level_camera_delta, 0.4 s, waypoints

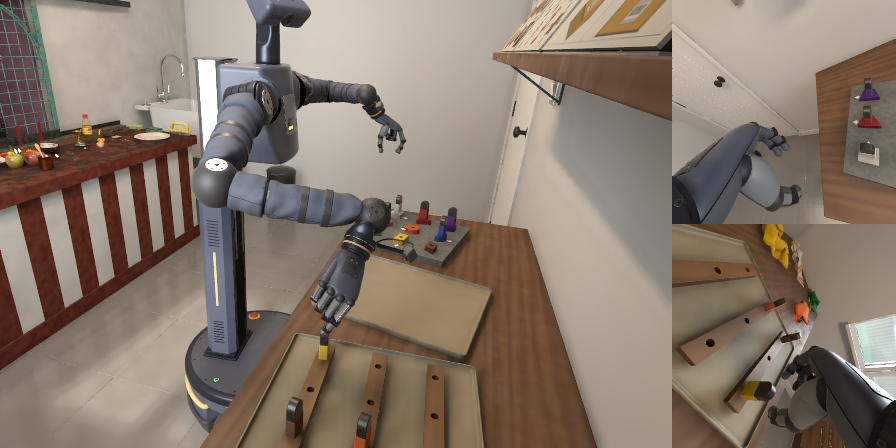R 9 491 691, -43 90 4, -9 0 -100, 27, tips 15 18 124, 15 76 125, 6 43 75, -10 40 66, -21 39 60. L 223 355 1601, 0 100 0, -97 0 -22, 51, tips 15 -13 124, 24 -79 125, 6 -80 125, -10 -40 66, -21 -39 60. Base. Camera 597, 2 39 92, 100 -5 0

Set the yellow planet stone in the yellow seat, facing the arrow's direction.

R502530502500498500491t500507500i500491500m500500499r500500499l500500500 L500500500500500500501t500500500i500500500r500500499l500500500 B500500500
